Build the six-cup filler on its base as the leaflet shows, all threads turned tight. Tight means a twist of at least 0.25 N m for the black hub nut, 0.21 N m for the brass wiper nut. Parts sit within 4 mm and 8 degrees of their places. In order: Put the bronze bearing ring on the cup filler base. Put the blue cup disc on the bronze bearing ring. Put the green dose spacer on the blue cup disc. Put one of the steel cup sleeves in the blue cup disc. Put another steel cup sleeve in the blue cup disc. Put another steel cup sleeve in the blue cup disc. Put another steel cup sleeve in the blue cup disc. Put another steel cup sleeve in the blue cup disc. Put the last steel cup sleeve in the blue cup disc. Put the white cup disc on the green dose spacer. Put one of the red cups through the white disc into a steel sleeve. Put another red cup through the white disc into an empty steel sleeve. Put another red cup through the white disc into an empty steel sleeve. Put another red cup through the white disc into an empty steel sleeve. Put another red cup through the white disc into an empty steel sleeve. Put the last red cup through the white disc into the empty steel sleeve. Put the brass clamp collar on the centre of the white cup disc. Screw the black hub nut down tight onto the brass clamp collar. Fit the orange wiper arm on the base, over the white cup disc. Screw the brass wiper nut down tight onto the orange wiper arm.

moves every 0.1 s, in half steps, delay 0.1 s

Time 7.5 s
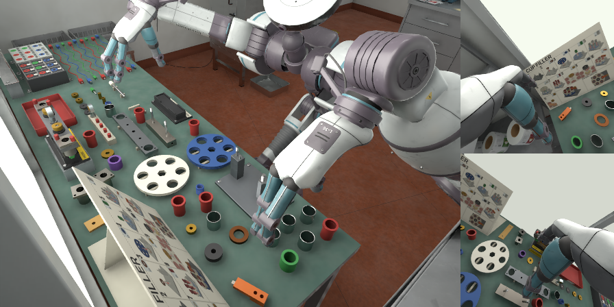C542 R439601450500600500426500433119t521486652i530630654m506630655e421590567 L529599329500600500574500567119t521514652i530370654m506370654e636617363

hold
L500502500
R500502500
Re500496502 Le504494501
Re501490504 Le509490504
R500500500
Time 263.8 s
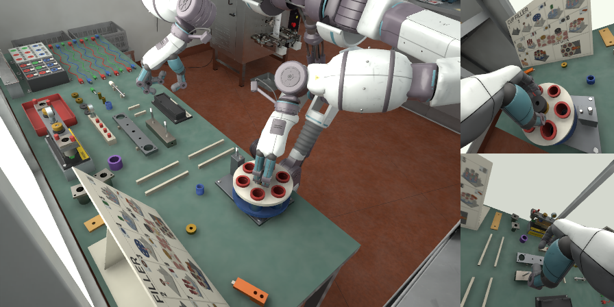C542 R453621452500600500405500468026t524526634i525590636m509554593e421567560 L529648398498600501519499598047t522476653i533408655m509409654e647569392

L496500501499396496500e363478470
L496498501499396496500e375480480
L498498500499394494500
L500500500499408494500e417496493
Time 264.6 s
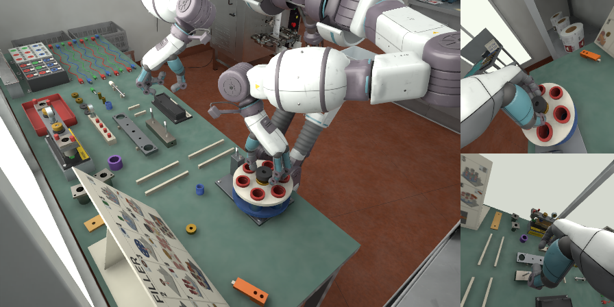C542 R453622452500600500405500468026t524526634i525590636m509554593e421566560 L529649398500600500420500560047t522476653i533408655m509409654e610564384

hold
L500500500500502500500t500499500i500502500
L500500500500506500500t500496500i500505500m500504500
L500500500500516500500t500495500i500506500m500505500
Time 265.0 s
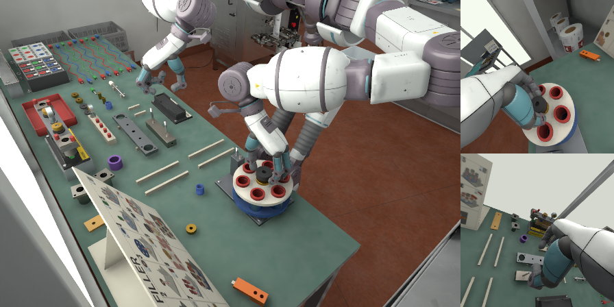C542 R453621452500600500405500468026t524526634i525590636m509554593e421566560 L529648398500600500421500561046t522475653i533409655m509409654e610564384

L500500500500532500500t500495500i500506500
L502500500500562500500t500501500i500502499m499500500e540490504
L502500500500588500500t500496499i500503499m500501499
L502500502500602502500t500491499i500505499m500503499e599498514
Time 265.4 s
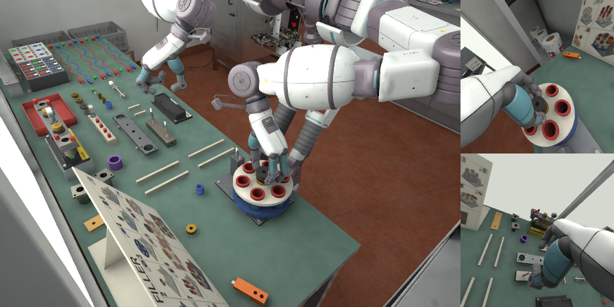C542 R453622452500600500405500468026t524526634i525590636m509554593e421567560 L529649398501600500447500585041t522473653i534412655m509412654e615563384

L502498502500604502500t500488498i499507499m500505499
L504498501500604502500m500505499
L504498499501602504500t500489498i499508499m500506499e638526542
L504500499501596504500
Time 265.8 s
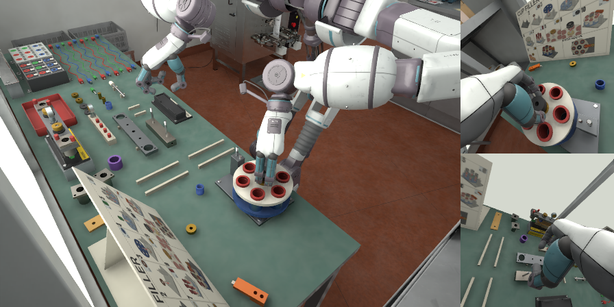C542 R453621452500600500405500468026t524526634i525590636m509554593e421568560 L529649398502600500521499598037t522471653i534413655m509413654e637565388

L504500499501590504500
L504500499501584504500m500506498
L504500499503576503500
L504500499502570502500
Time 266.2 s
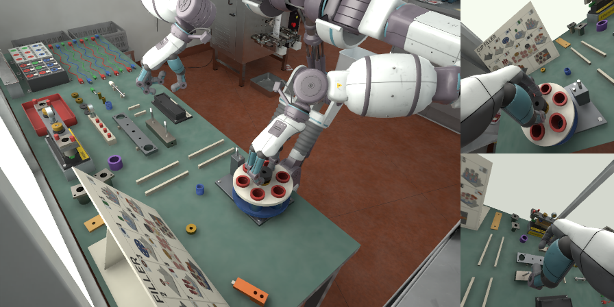C542 R453621452500600500405500468026t524526634i525590636m509554593e421567560 L529648398501600499577500564037t523470653i534413655m509413654e660572398

L504500499502568502500
L504500499502564502500
L504500499502562502500
L502500500504560501500e493492495
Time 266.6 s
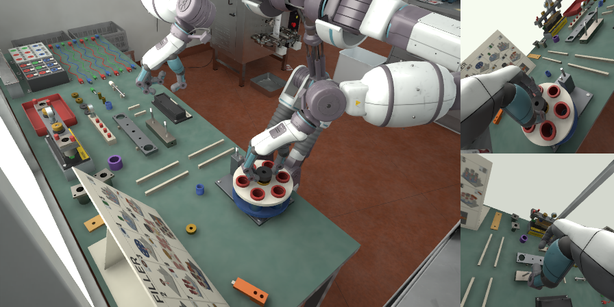C542 R453621452500600500405500468026t524526634i525590636m509554593e421567560 L529648398500600499598500519037t522470653i534413655m509412654e668575402

L502500498504560499500
L502500498502560500500
L502500500502562500500
L502500500502566500500
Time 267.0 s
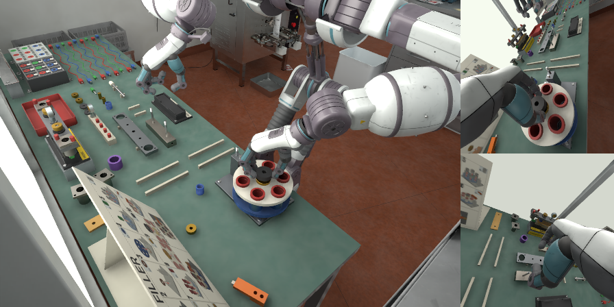C542 R453622452500600500405500468026t524526634i525590636m509554593e421567560 L529649398500600499597500474037t522470653i534413655m509412654e665573400

L500500498502572498500
L500500498502578498500
L500500500502590498500
L500500500502600498500e398478460
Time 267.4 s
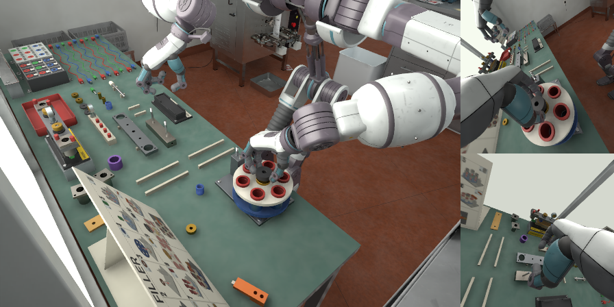C542 R453621452500600500405500468026t524526634i525590636m509554593e421567560 L529649398499600499568500426037t522470653i534413655m509412654e654570395

L498500500501604496500
L498500500499604496500e387480469
L498500500500604498500
L498500500500604498500e396486481
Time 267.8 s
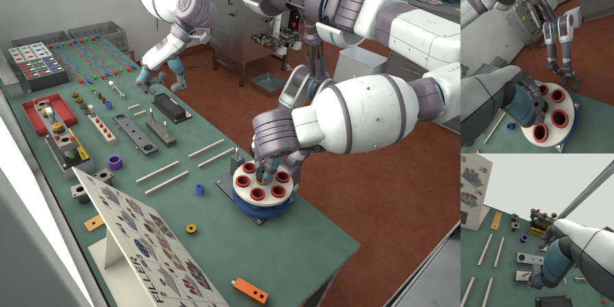C542 R453621452500600500405500468026t524526634i525590636m509554593e421567560 L529649397499600500496500400037t521471653i534414655m509413654e632567387

L498500500497604497500e405480487
L498500502497606497500e409474493
L498500502498606498500e426472497
L498500502498604498500
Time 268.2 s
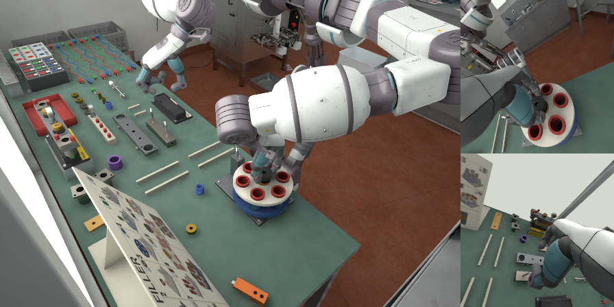C542 R453621452500600500405500468026t524526634i525590636m509554593e421567560 L529649397499600501426500432037t522471653i534414655m509413654e613563384

L498500502498604498500e457480501
L498500502498598498500
L498498502498562498500
L498500502498522500500
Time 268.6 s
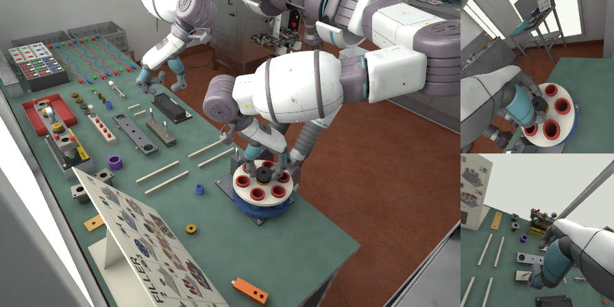C542 R453621452500600500405500468026t524526634i525590636m509554593e421567560 L529649398500600501400500498037t523471653i534414655m509414654e604559384

hold
hold
L498500500498496500500t499491498i499505499m500504499
L498500500498492500500t500497500i500502500m500501500
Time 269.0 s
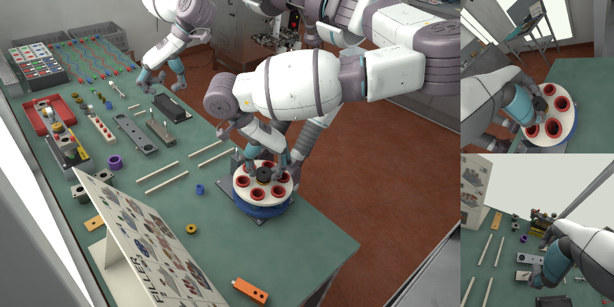C542 R453621452500600500405500468026t524526634i525590636m509554593e421567560 L529649398500600500400500502037t523471653i534414655m509414654e603559384

L500500500500484500500t500501500i500499500m500499500
L500500500500470500500e500502500
L500500500500438500500t501501500i500499500
L500500500500410500500t501501500m500499500e524510499
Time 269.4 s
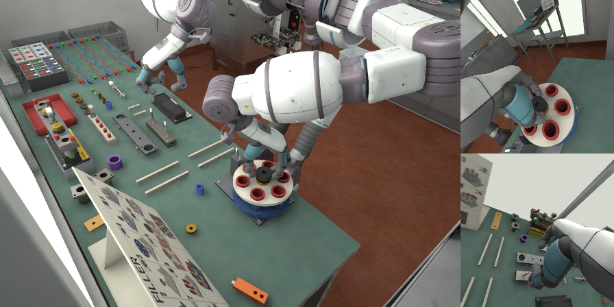C542 R453621452500600500405500468026t524526634i525590636m509554593e421567560 L529649398500600499401500483040t522473653i534412655m509412654e603559384

L502500498500398502500t501503500i499498500m500497500
L501500496500396502500t501504500i499496500m500496500e560512502
L503500497502394502500t500503500m500497500
L502500498502394502500t499501500i500497500m500499500e581516507
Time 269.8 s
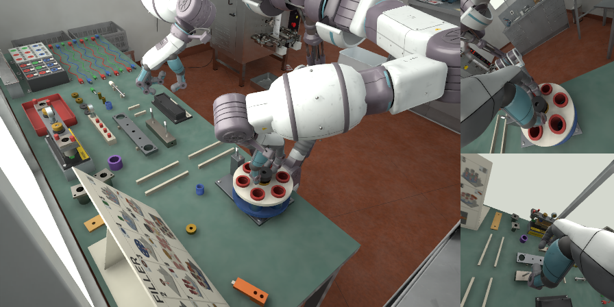C542 R453621452500600500405500468026t524526634i525590636m509554593e421567560 L529649397500600499440499420047t523476654i534409656m509409654e611562384

L504502499502394502500i500499499
L502498500500394502500t499499500i500500499e606516518
L504498499500394502500
L504498499501396504500i500501500e611516532
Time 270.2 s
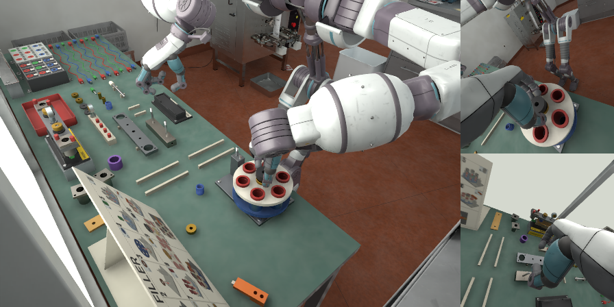C542 R453622452500600500405500468026t524526634i525590636m509554593e421567560 L529649397502600499515499401048t522476654i533408655m509408654e630565387

L504498499499400504500t499500500
L502500500499402504500
L502502502501412504500
L500496500499424504500
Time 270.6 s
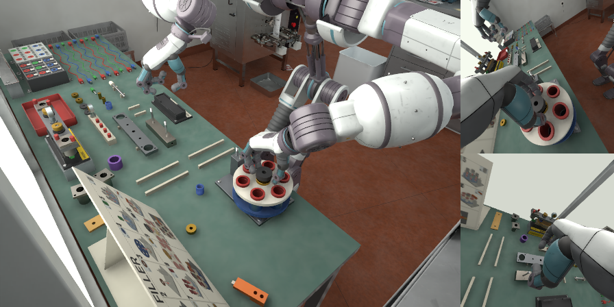C542 R454622452500600500405500468026t524526634i525590636m509554593e421567560 L529649398502600500578499437047t521476654i533408655m509408654e652569394

L500498500499430504500
L500500502499432504500
L502500502498436502500
L500498502498438502500
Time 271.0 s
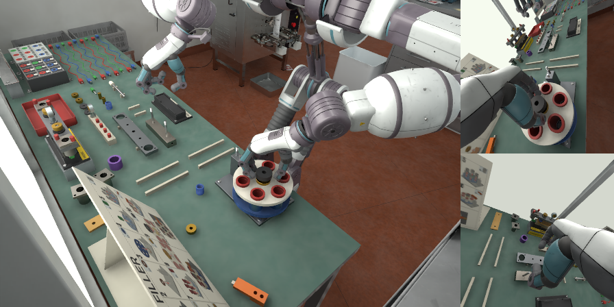C542 R453621452500600500405500468026t524526634i525590636m509554593e421567560 L529649398501600501599499485047t521476654i533408655m509408654e664573400

L500498502498438500500
L500500502498438500500
L500500502498438500500
L498498500498436500500
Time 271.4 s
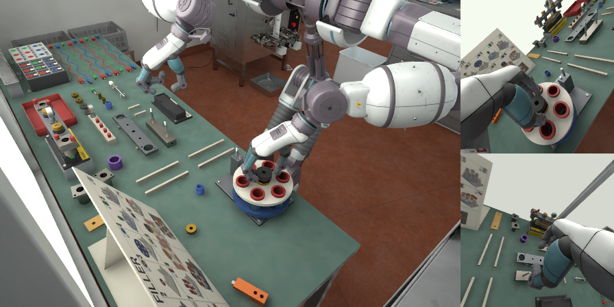C542 R453621452500600500405500468026t524526634i525590636m509554593e421567560 L530649398501600501595499531047t521476654i534408655m509408654e668574402

L498498500498432500500
L498500500496428501500
L498500500496422501500e435484465
L498500502498414498500
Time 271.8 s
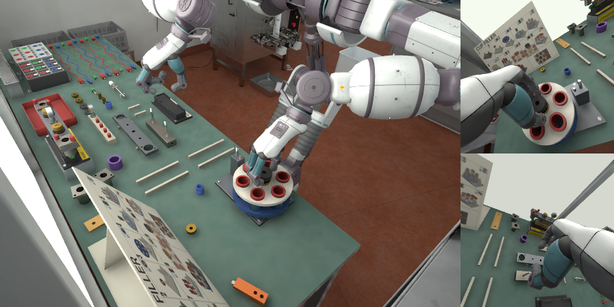C542 R453621452500600500405500468026t524526634i525590636m509554593e421567560 L530649398500600501567500575047t521476654i534408655m509408654e662573399

L496498501500408498500e381468452
L496500501499402496500
L496498501499398496500
L497500503499396496500e360476468
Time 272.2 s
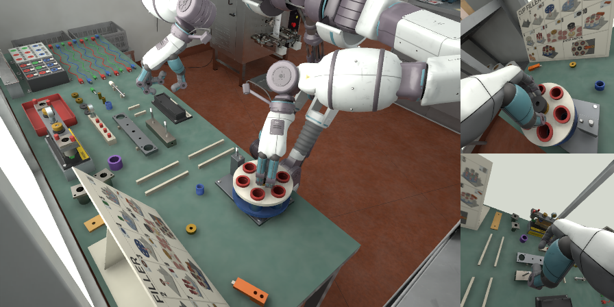C542 R453621452500600500405500468026t524526634i525590636m509554593e421567560 L529649398498600501502499600047t521476654i534408655m509408654e641568389

L498500500499394494500
L498498498499394494500e390494484
L496500501501406496500e415492494
L498498500499444496500
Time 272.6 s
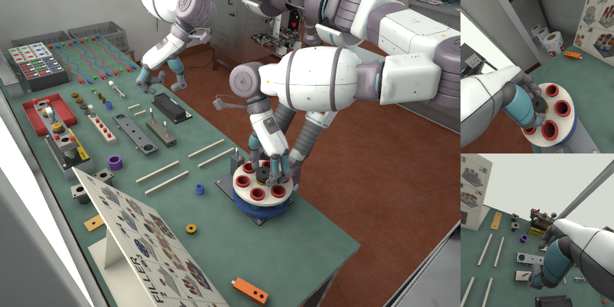C542 R453622452500600500405500468026t524526634i525590636m509554593e421567560 L529649398498600500431499572047t521476654i534408655m509408654e616566384

hold
L505506503501498496500
hold
Lt500497500i500503500m500502500
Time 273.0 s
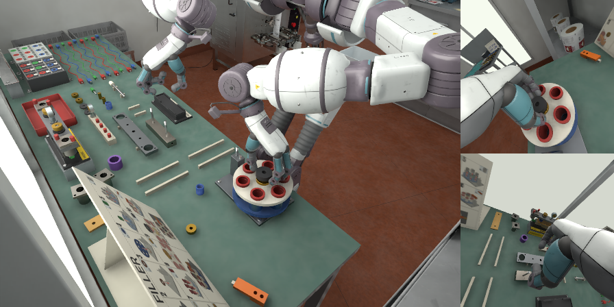C542 R454621452500600500405500468026t524526634i525590636m509554593e421566560 L529649398500600500420500560047t521476654i534408655m509408654e610565384

L500500500500504500500t500494500i500505500m500505500
L500500500500508500500i500505500
L500500502500518500500t500499500i500505500m500505500
L500500502500532500500t500497499i500502499m500501499e518492500
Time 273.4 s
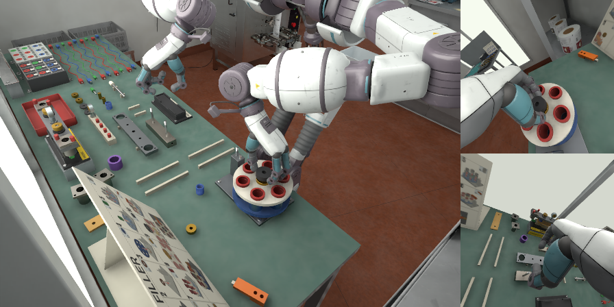C542 R453621452500600500405500468026t524526634i525590636m509554593e421566560 L529649398500600500423500564040t522473654i534412655m509412655e610565384

L502500500500564502500t500493498i500504499m500503499
L502500500500592502500t500488498i499505499m500504499e578496510
L502498502500602500500t500487498i499506499m500505499
L502498502500604500500
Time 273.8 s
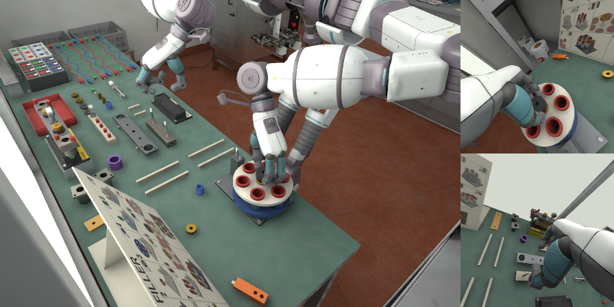C542 R453621452500600500405500468026t524526634i525590636m509554593e421567560 L529649398500600500466500594039t522472653i534413655m509412654e620564385

L504500499500604502500i500507498m500506498e636520532
L504500499501602504500
L504500499501596504500i499507499
L504498499501590504500
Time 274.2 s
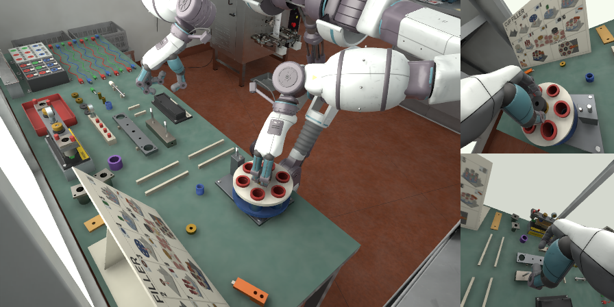C542 R453621452500600500405500468026t524526634i525590636m509554593e421566561 L529649398502600500540499592038t522471653i534412654m509413654e645567391

L504498499501584504500
L502500500501576504500
L502500500502570502500
L502500500502568502500
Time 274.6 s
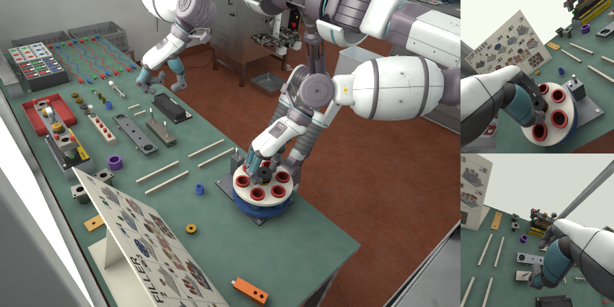C542 R453621452500600500405500468026t524526634i525590636m509554593e421566561 L529649398501600499585500553038t522471653i534412655m509412654e664572399

L502500498502564502500
L503500497502562502500
L502500498502562502500
L502500498502562500500
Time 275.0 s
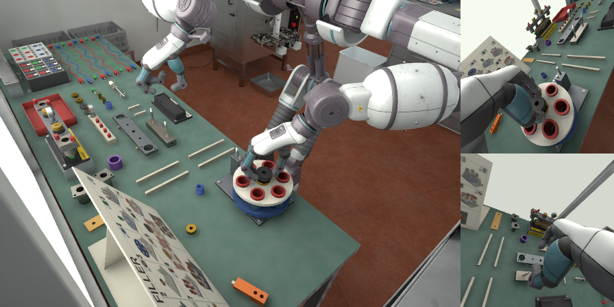C542 R453621452500600500405500468026t524526634i525590636m509554593e421566560 L529649398500600499600500507038t522470653i534412655m509412654e667574402

L502500498502560500500
L500500498502560500500
L502500500502566500500
L500500500502574498500e444484469
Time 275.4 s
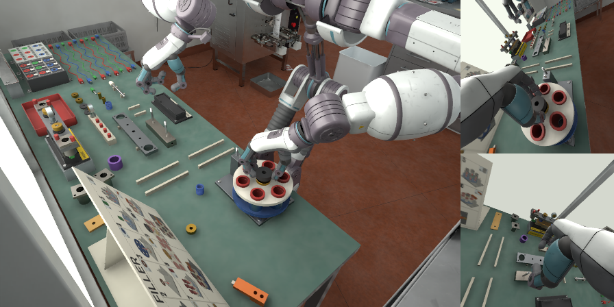C542 R453621452500600500405500468026t524526634i525590636m509554593e421566560 L529649398499600499592500462038t522471653i533412655m509412654e663573399

L500500498502580498500
L500500498502590498500
L500500500500600498500e396480461
L498500500500604498500
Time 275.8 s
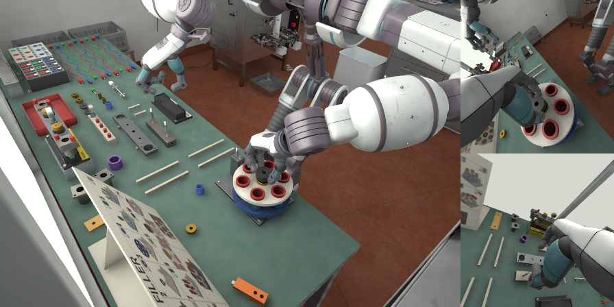C542 R453621452500600500405500468026t524526634i525590636m509554593e421567560 L529649397499600500551500414038t521471653i533412655m509412654e649570392

L498500500500604498500e385478469
L498500500499606496500
L498500500497606497500
L498500502497604497500e403482488
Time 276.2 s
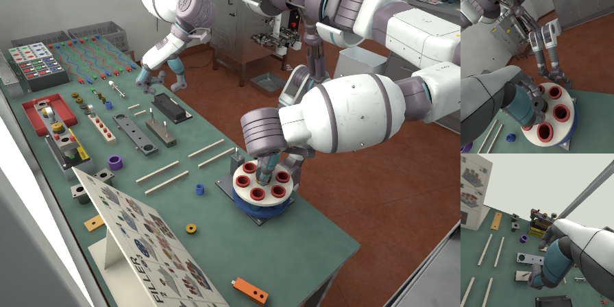C542 R453621452500600500405500468026t524526634i525590636m509554593e421567560 L529649397498600500475500403038t521471653i533413655m509412654e626566386

L498500502497604497500e415468494
L498500502497606497500
L498500502498606498500e445482499
L498500502498606498500
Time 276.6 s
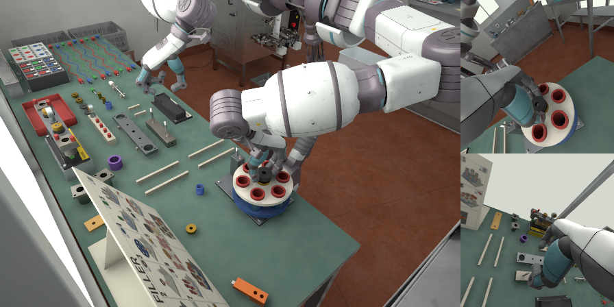C542 R453621452500600500405500468026t524526634i525590636m509554593e421567560 L529649397499600501414500449038t522472653i533413655m509413654e609562384

L500500502498596498500e472482502
L500500500498556498500
L498500500498518498500
hold
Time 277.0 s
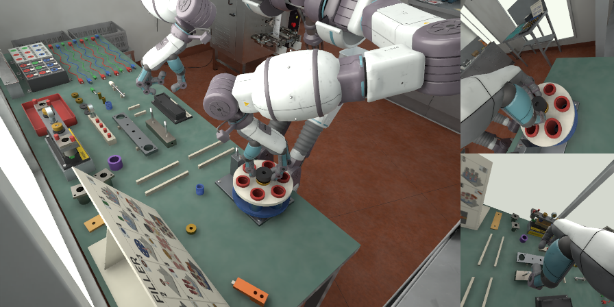C542 R453621452500600500405500468026t524526634i525590636m509554593e421567560 L529649398500600501400500501038t522472654i533413655m509413654e603559384

L500500500498500500500
Lt500491498i500505499m500503499
L500500500500498500500t500497500i500501500m500501500
L500500500500492500500t500501500i500499500m500499500
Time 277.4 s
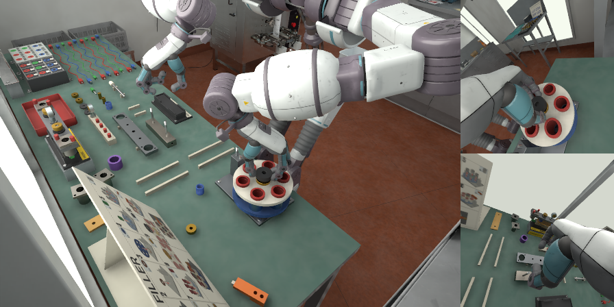C542 R453621452500600500405500468026t524526634i525590636m509554593e421567560 L529649398500600500400500501038t522472653i534413655m509413654e603559384

L500500500500482500500
L500500500500468500500t500501500i500499500m500499500
L500500498500436500500i500499500e514508499
L500500498500408500500t501503500i500496500m500497500
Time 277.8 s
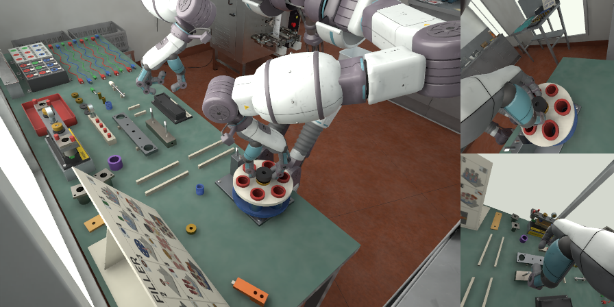C542 R453621452500600500405500468026t524526634i525590636m509554593e421567560 L529649398500600500402500482042t521473654i534411655m509411655e604560384

L502500498500398502500e541516500
L503502497502396502500e560510502
L503500497502394502500t500501500
L502498500500394502500t499500500e588518508
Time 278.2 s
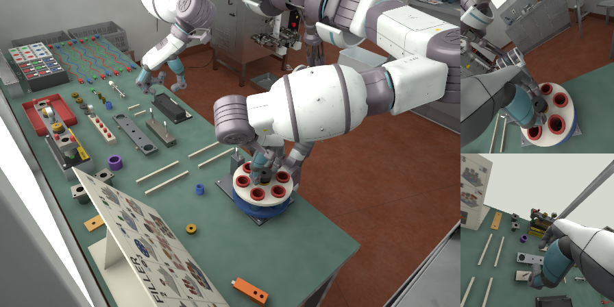C542 R453622452500600500405500468026t524526634i525590636m509554593e421567560 L529649397500600499442500419048t522476654i534407655m509408655e612562384

L504500499500394502500i500501500e593512513
L504500499502394502500
L502498500501394504500
L504502499501396504500e613520531
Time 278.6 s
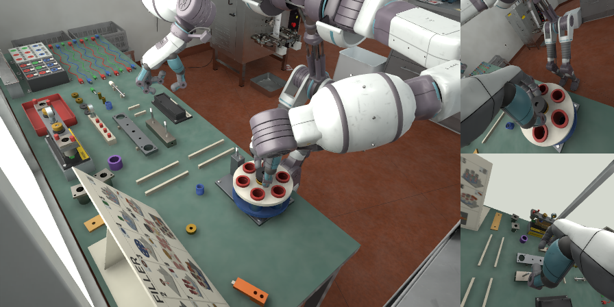C542 R453621452500600500405500468026t524526634i525590636m509554593e421567560 L529649397502600499517499401047t521476654i534408655m509408655e630565387

L504498499501400504500
L502498502501404504500
L500496502499414504500
L500498502499424504500
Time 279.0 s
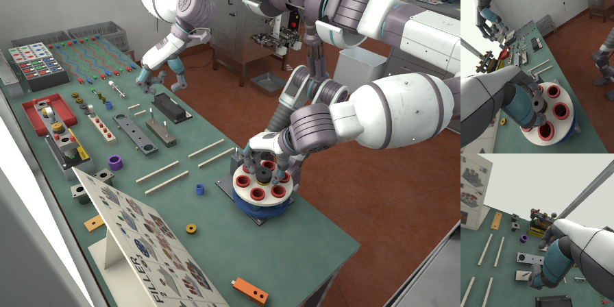C542 R453621452500600500405500468026t524526634i525590636m509554593e421567560 L529649397501600500579499438047t521476654i534408655m509408655e652570394

L500500502498430502500
L500500500498434502500
L500500500498436502500
L502500502498438502500
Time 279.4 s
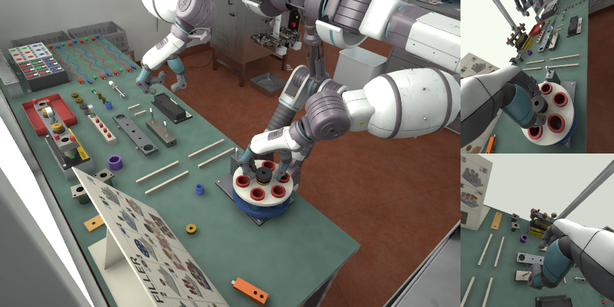C542 R453621452500600500405500468026t524526634i525590636m509554593e421567560 L529649397501600500599499485047t521476654i534408655m509408655e664573400

L501500504498438502500
L500498502498438502500
L500498502498438500500
L498500502498436500500
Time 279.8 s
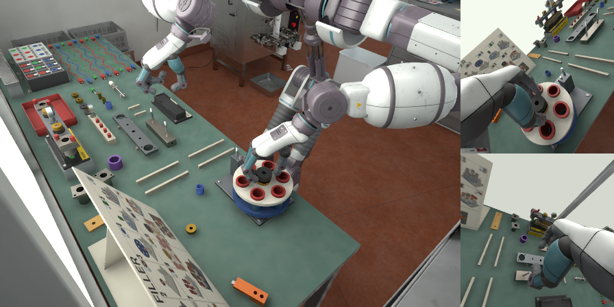C542 R453621452500600500405500468026t524526634i525590636m509554593e421567560 L530649398500600501595499532047t521476654i534408655m509408655e668575402

L498500500498430500500
L498498500498426500500e451482472
L496498501498422498500
L496498501498414498500
